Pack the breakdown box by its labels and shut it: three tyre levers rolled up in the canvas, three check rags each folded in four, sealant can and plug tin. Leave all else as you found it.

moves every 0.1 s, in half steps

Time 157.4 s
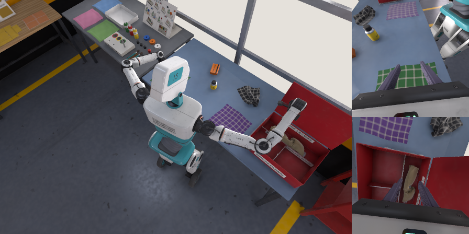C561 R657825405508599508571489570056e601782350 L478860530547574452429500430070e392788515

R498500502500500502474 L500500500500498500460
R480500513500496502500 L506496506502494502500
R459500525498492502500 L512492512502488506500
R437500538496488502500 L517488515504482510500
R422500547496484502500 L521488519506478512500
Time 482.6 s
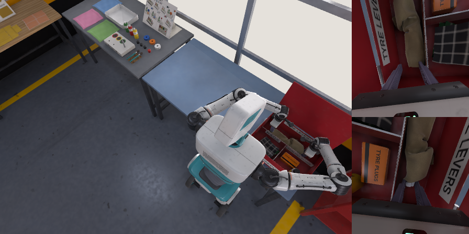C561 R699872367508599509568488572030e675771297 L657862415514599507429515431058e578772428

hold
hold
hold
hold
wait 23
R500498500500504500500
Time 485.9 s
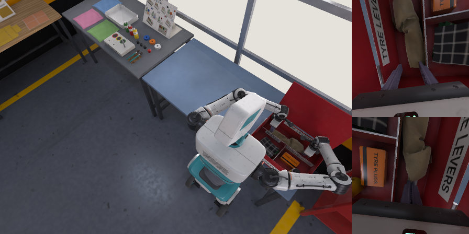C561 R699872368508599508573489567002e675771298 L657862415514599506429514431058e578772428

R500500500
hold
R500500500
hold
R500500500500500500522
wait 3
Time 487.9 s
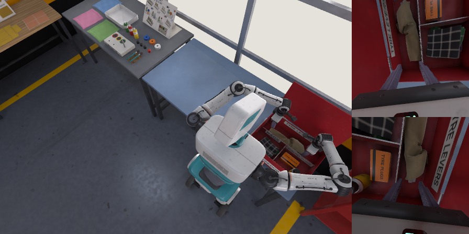C561 R697861368508599508571489569058e674766296 L652842415514599505429513431061e573759433

R477480523 L457456519494500500500e457468541
R477482525 L453466522492500502500e455476542
R475488527 L449484528490500504500e453484542
R473494527 L445498532490500504500e451494544
R473496527 L443506532490500504500
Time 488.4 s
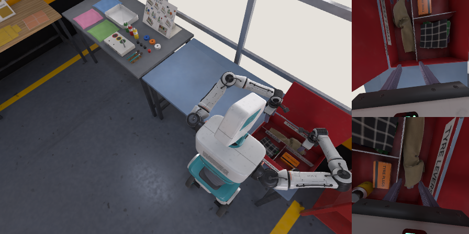C561 R691857375508599507571490569058e674764301 L639835422512599497429507430061e560752445

R473498527 L443510530490500504500
R473500527 L447518528492500504500
R475502527 L453528522494500504500
R475500527 L472546507498500506500
R473500527 L492558492e518520495
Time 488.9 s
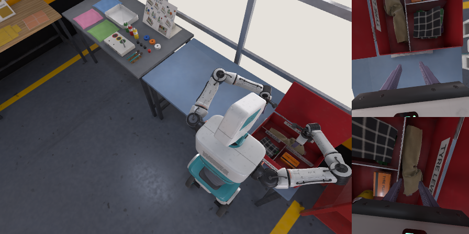C561 R683856383508599507571490569058e674763308 L626842428509599491429500430061e550757454

R477500525 L502558486502500504500
R479500523 L502552488504500504500
R483500519 L502542492
R486502512 L502530494502500500500
R494500506 L502516496
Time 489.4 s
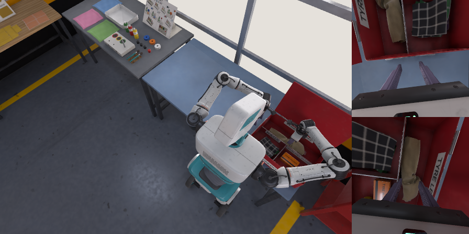C561 R678857388508599507571490569058e674763313 L626855425506600493429500430061e555762452

hold
L500500500
R500500500
L500502500500500502500
L502508496
L506516494502502502500
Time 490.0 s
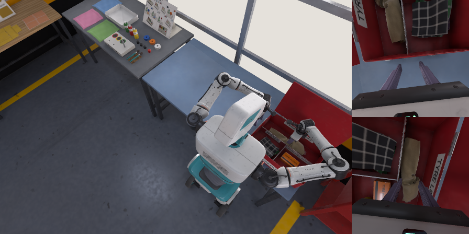C561 R678856389507599507571490569058e674763313 L627856425506600494429500430061e556763452

L510524492504504502500
L512528490504504504500
L512532488504502504500
L512532488504502504500
L510532492504502502500e523514481
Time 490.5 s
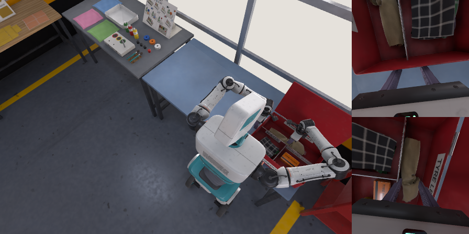C561 R678856389507599507571490569058e674763313 L630864422502600497427500432061e563768447

L506536494502502502500e518516485
L502536496e508520494
L502534498e506520496
L500528500e502514498
L500520500
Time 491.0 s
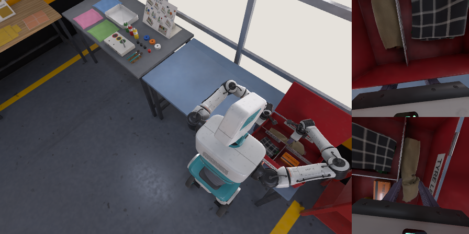C561 R678856389507599507571490569058e674763313 L630872421501600498426499432061e566772444

L500510500
hold
hold
L496510504
L492510508
L488510512
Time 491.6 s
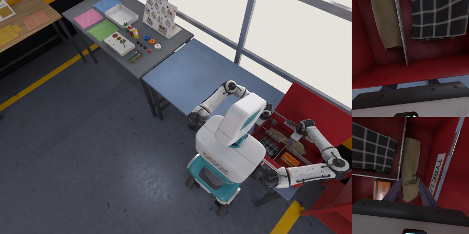C561 R678856389507599507571489569058e674763313 L630873421502600498426500432060e565773445

L483510517
L482510515
L482510515
L483510519
L485510517
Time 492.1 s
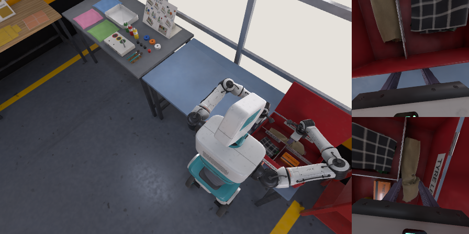C561 R678856389507599507571489569058e674763313 L627873425502600498426500432061e562772448

L484510515
L486510512
hold
hold
hold
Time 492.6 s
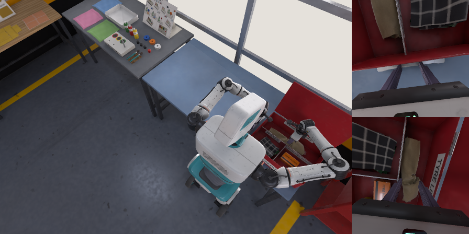C561 R678856389507599507571489569058e674763313 L625873427502600498426500432061e560772450

R506500496500500500485 L494494504500500500483
R514500488 L492478506500498500500e488476506
R521500479 L496454504498496498500
R525500475 L498438504
R527500473 L500434504498498498500
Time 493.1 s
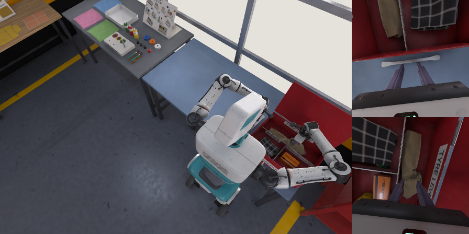C561 R682856385507599508571489569043e674764309 L624864428503600497428500431044e557766451

R529500473 L500436504498498498500
R529500473500500498500 L506436500498498498500e488464500
R529502473 L512438500500498498500
R527502473 L514438498502500498500
R527500475e499500480 L518440497502500498500
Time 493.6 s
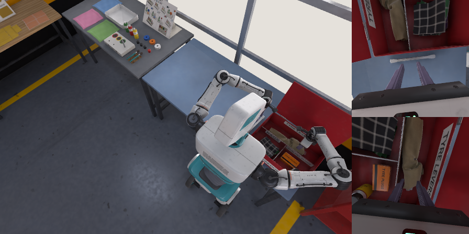C561 R690857377508599508571489569043e674765302 L626847428506600497429502430044e554757452

R527500475e497494476 L528448491504500498500
R529500475502500500500 L540460485
R529500473 L549478476504500500500
R529500473 L555494472504500500500e551500456
R529502473 L555502470504500500500
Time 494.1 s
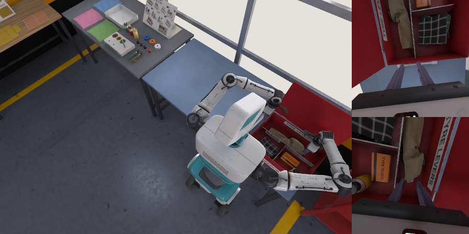C561 R698856369508599509571488569043e674765295 L639838422506600500429505430044e562754444

R527504473500500498500 L555502470504500498500
R527508475 L555506470504500498500
R525514477 L553514472504500498500
R521522481 L539532479
R518528485 L524552487502500500500
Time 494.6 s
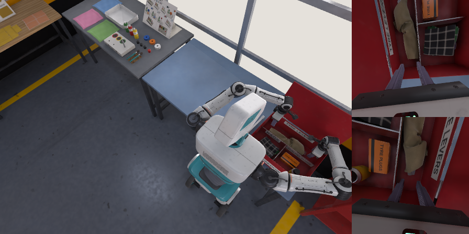C561 R705860363509599509571488569043e673767292 L652843415507600503429507430044e575760431

R512534490 L514562496e517532481
R510536494 L512562498
R506534496 L508556498
R502530498 L506552496
R500524500 L506542498
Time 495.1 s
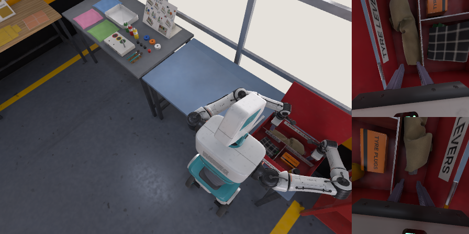C561 R707869361509599508571488569043e674771293 L654859414507600503429507430044e579770427

R500518500 L504530498
R500510500 L502516500
hold
hold
hold
R498504504 L500504500
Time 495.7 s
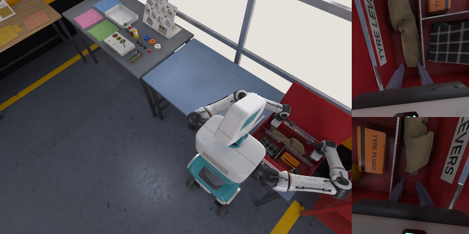C561 R707871362509599509571488569043e674772293 L655862414507600503429507430044e579773426

R494506508 L502508500
R488508512 L502512500500500498500
R485508517 L502512500
R483504517e503496518 L502514500
R483502517e503494518 L502516498
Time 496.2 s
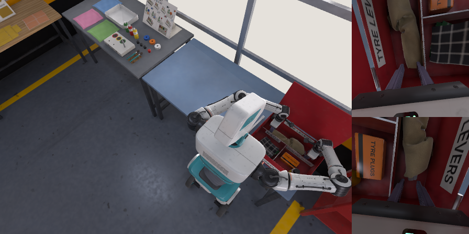C561 R704873365509599509571488569043e674772297 L655864414508600503429508430044e579775426

R483500519 L502516498
R481500519 L502514500500500498500
R481500517 L502514500
R483500517 L502514500
R483500519 L500516500
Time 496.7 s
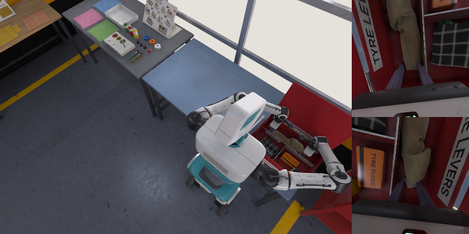C561 R699873369509599509571488569043e675771300 L655868414509600503429508430044e580778425

R483500519 L500514500
R485500517 L500514500
R484500515 L500512500
R488500512 L500510500
R492500508 L500508500
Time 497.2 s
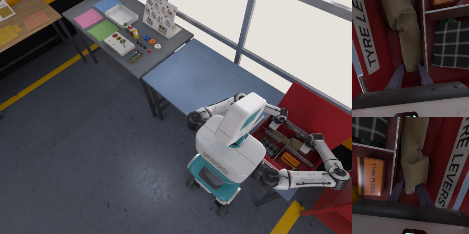C561 R694873374509599509571488569043e675771303 L656872414509600503429508430044e580780425

R496500504
hold
hold
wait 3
R502502502
hold
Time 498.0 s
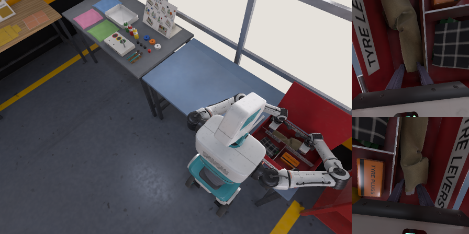C561 R694873375509599509571488569043e675771304 L656872414508600503429508430043e580780424

hold
hold
R500500500 L500508500500500500492
hold
hold
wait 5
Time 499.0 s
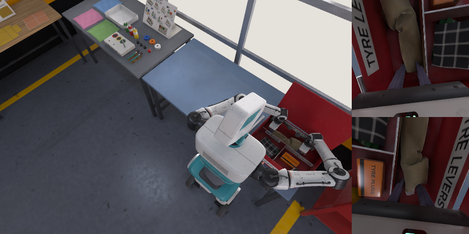C561 R694873375509599509571488569043e675771304 L655872413508600503429508430036e580780424

L500506502502500498492
hold
hold
L502506504500500500500
L502506504500500500504
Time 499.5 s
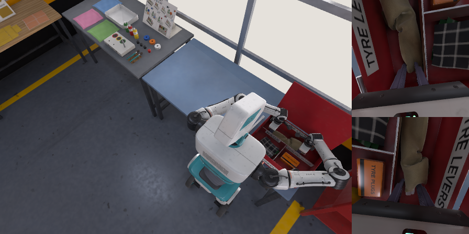C561 R694873375509599509571488569043e675771304 L655872413508600503429508431028e580780424

hold
hold
L502506504502498500497
L500506504502498500509
hold
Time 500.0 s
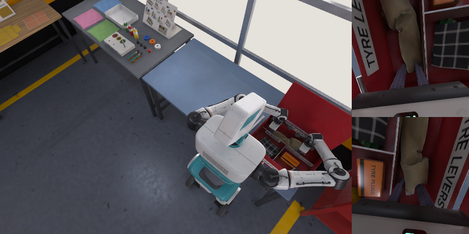C561 R694873375509599509571488569043e675771304 L655872413508600503429508430029e580781424

hold
hold
hold
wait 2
L502506504500500498490
L502506504500500498490
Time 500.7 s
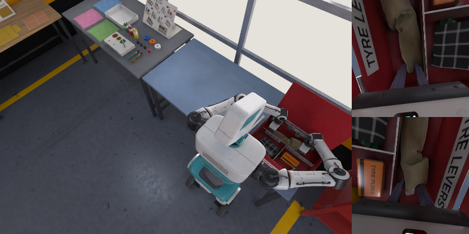C561 R694873375509599509571488569043e675771304 L655872413508600503429508430028e580780424

L500506504502500500490
L500506504502500500490
L500504504502500500491
L500504504500500500491
hold
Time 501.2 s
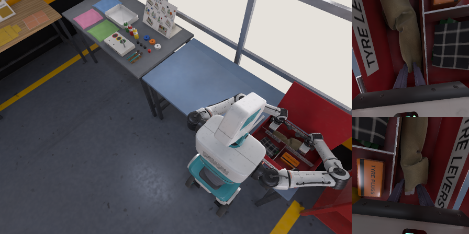C561 R694873375509599509571488569043e675771304 L655872413508600503429508430013e580781424

L502504504502500500493
L502504504502500500495
hold
hold
hold
L500504502500500498490
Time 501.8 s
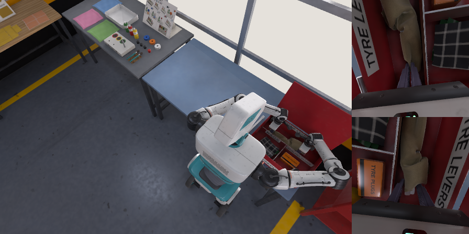C561 R694873375509599509571488569043e675771304 L656872413508600503429508430006e580781424

hold
hold
hold
R508500494
R516500485
